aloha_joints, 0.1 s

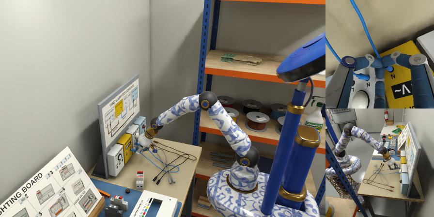R joints 8 37 6 96 -1 20 -38, 673 -32 71, 48 1 -88, 72 56 41, 0, tips 0 -1 133, 10 5 132, -9 6 132. Torso joints 521. Base. Camera 119 1094 1013, 30 -84 -46, -94 -34 1
[0.144, 0.637, 0.097, 1.668, -0.013, 0.341, -0.665, 0.00, 0.000, -0.001, 0.133, 0.010, 0.005, 0.132, -0.009, 0.006, 0.132, 0.521, 0.000, 0.000, 0.000]

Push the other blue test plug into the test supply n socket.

[0.141, 0.643, 0.095, 1.658, -0.013, 0.348, -0.662, 0.00, 0.000, 0.004, 0.130, 0.005, 0.003, 0.129, -0.005, 0.003, 0.129, 0.521, 0.000, 0.000, 0.000]
